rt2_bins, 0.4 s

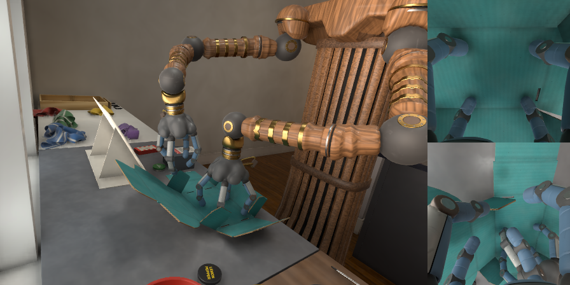R 671 -121 991, -18 0 -98, -69 71 13, 44, tips 0 -32 179, 60 0 179, 0 32 179, -60 0 179. L 582 43 881, 0 0 -100, -70 72 0, 120, tips 0 70 179, 70 0 179, 0 -70 178, -69 0 179. Base. Camera 1061 599 1323, -57 -77 -29, -82 56 11

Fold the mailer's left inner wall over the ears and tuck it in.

0 128 128 128 128 128 128 197 128 128 128 117 128 128 128 128 128 141 128 128 128 128 128 128 128 128 97 128 128 128 128 128 128 128 128 128 127 128 128 128 128 128
